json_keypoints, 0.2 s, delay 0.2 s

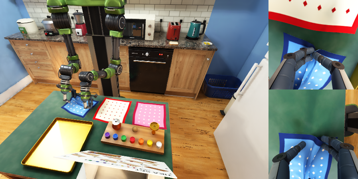R 465 -85 820, -5 0 -100, -99 10 5, 41, tips 0 -29 145, 12 29 146, -12 29 147. L 520 90 814, -1 0 -100, 100 1 -1, 0, tips 0 4 141, 12 -6 144, -12 -8 144. Base. Camera 1140 531 1534, -77 -12 -63, -16 99 0
{"right": {"points": [471.4, -84.8, 940.0, 495.2, -87.7, 818.5, 434.8, -81.8, 821.8], "thumb": [0.0, -28.5, 144.9], "index": [11.5, 29.3, 146.4], "middle": [-11.5, 29.4, 146.5]}, "left": {"points": [521.1, 90.2, 934.4, 530.3, 90.5, 814.3, 510.3, 90.4, 814.5], "thumb": [0.0, 4.1, 140.7], "index": [11.5, -6.0, 143.9], "middle": [-11.5, -7.8, 144.0]}, "base": [0.0, 0.0, 0.000]}

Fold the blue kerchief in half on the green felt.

{"right": {"points": [479.1, -85.6, 939.8, 497.8, -88.0, 818.6, 447.8, -83.1, 821.3], "thumb": [0.0, -24.1, 145.9], "index": [11.5, 24.2, 146.5], "middle": [-11.5, 24.2, 146.6]}, "left": {"points": [521.2, 90.3, 933.9, 530.4, 90.6, 813.8, 510.4, 90.5, 813.9], "thumb": [0.0, -11.6, 131.8], "index": [11.5, 7.0, 137.8], "middle": [-11.5, 7.1, 137.1]}, "base": [0.1, 0.0, 0.000]}
